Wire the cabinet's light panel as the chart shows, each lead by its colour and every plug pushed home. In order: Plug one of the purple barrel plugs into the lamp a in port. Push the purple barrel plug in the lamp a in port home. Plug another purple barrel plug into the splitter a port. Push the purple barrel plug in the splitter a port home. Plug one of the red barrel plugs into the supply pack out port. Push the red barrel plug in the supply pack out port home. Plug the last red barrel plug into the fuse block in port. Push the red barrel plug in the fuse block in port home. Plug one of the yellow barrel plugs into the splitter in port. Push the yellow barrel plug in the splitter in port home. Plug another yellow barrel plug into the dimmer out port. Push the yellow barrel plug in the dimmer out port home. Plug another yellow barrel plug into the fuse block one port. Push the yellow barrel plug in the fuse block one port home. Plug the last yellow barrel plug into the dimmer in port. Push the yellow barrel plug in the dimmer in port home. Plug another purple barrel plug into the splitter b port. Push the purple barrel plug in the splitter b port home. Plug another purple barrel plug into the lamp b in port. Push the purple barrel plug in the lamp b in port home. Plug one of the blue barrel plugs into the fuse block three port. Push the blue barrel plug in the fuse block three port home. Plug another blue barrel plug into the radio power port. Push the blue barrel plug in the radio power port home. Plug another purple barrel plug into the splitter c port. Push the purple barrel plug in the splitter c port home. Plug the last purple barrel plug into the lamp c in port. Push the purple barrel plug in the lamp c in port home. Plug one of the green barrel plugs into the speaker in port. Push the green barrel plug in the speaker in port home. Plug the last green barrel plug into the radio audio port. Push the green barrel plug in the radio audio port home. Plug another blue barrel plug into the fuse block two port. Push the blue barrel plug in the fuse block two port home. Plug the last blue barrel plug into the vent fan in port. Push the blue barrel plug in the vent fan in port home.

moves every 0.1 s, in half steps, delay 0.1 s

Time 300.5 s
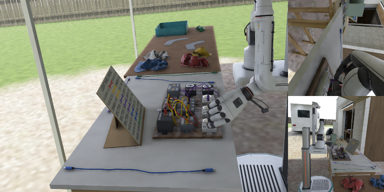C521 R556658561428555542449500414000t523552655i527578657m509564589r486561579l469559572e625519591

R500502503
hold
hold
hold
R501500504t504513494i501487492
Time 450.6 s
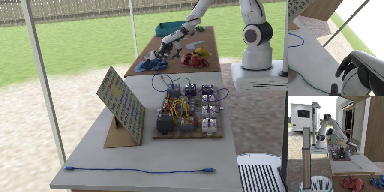C521 R529629741487598513401486507011t524544655i525589657m509562605r486557594l470555585e619501676

R492506516492536499500
R489504515494536499500
R491504514499534498500
R493504510504530495500
R493504508507528492500
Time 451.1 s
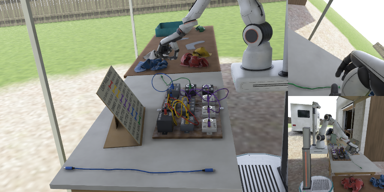C521 R527631745491599509408488539011t524544655i525589657m509562605r486557594l470555585e617502675

R492502506509528491500
R493502508510526490500
R491502509510526490500
R491502509510528493500
R493502510506530498500
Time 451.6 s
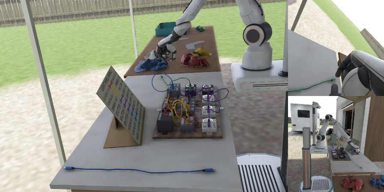C521 R526633748503599515423492563011t524544655i525589657m509562605r486557594l470555585e612502673

R493504510503532500500
R492506513501532502500
R492508513501534504500
R492508513500536507500
R492508513500536507500
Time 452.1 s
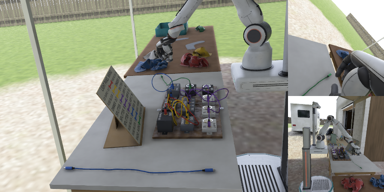C521 R524635752507599515446491584011t524544655i525589657m509562605r486557594l470555585e605505674

R494508512501536509500
R494508512500536510500
R494508512501536509500
R494508512501534509500
R494508512503534510500
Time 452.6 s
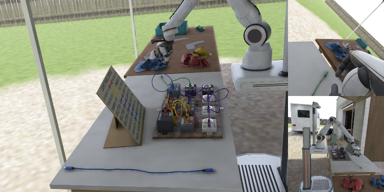C521 R522638756504599513479488597011t524544655i525589657m509562605r486557594l470555585e598510676

R494508512504534509500
R494510512504536509500
R493508510505536511500
R494508509505534511500
R495508511505534511500
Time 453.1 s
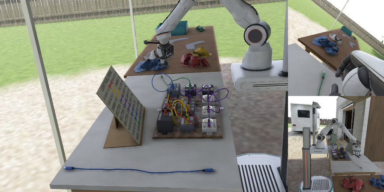C521 R519640759498599516514485598011t524544655i525589657m509562605r486557594l470555585e590516678

R495508511505534511500
R493508510505534511500
R493508510505534511500
R494508509505532511500
R498504504505518506500
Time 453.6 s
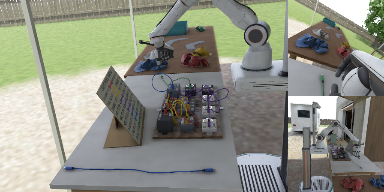C521 R517643762494598521544484588011t524544655i525589657m509562605r486557594l470555585e582523680

R501500502
R503498500500500500500
hold
R500500500501502502500
R498502504504514505500
